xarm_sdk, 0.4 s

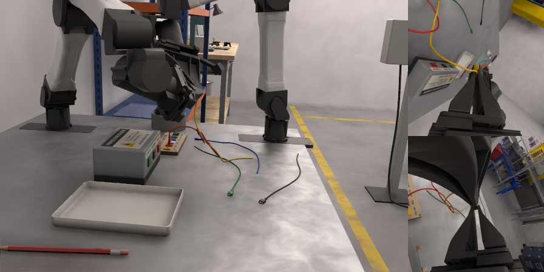R 280 94 1019, -53 75 -40, 21 57 79, 9. L 259 92 1027, 82 22 -53, 41 42 81, 4. Camera 1118 141 1168, -96 -3 -28, -5 100 4
right.set_servo_cartesian([279.6, 94.3, 1018.7, 116.7, -27.5, -157.4])
right.set_gripper_position(98)
left.set_servo_cartesian([258.9, 92.5, 1027.3, 123.2, 14.3, 114.5])
left.set_gripper_position(40)

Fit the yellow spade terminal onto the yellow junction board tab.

right.set_servo_cartesian([278.9, 93.6, 1018.8, 116.8, -27.6, -157.4])
right.set_gripper_position(262)
left.set_servo_cartesian([258.8, 92.5, 1027.3, 123.3, 14.4, 114.6])
left.set_gripper_position(0)
